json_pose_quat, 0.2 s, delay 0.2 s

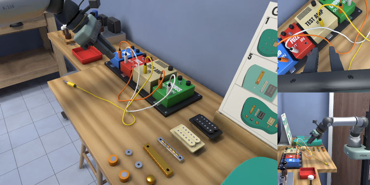R 554 433 151, 58 -31 -76, -60 -79 -14, 21. Camera 266 -128 458, 46 65 -60, 82 -58 0
{"arm": {"position": [0.554, 0.433, 0.151], "rotation": [0.049, 0.880, -0.322, 0.345], "gripper": 0.021}}

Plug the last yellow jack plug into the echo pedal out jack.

{"arm": {"position": [0.499, 0.471, 0.139], "rotation": [-0.032, 0.885, -0.456, 0.084]}}
